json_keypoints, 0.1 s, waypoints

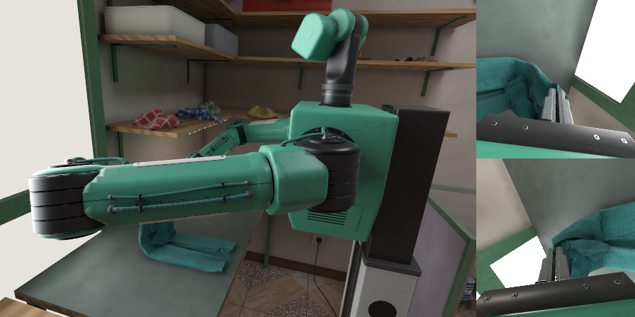R 599 -74 944, 64 0 -77, -76 17 -63, 3. L 603 45 955, 62 -15 -77, 78 0 62, 3. Base. Camera 115 713 1387, 25 -93 -28, -96 -27 5
{"right": {"points": [522.3, -74.2, 1035.9, 607.9, -76.2, 951.1, 590.4, -72.4, 936.4]}, "left": {"points": [529.4, 63.2, 1047.6, 612.3, 45.4, 961.9, 594.4, 45.3, 947.7]}, "base": [0.0, 0.0, 0.000]}

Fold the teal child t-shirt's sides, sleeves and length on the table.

{"right": {"points": [518.8, -74.6, 1037.4, 603.8, -76.3, 952.2, 588.7, -73.1, 939.4]}, "left": {"points": [525.9, 62.9, 1049.3, 610.4, 45.1, 964.9, 590.4, 45.0, 948.9]}, "base": [-16.2, -1.1, -0.001]}
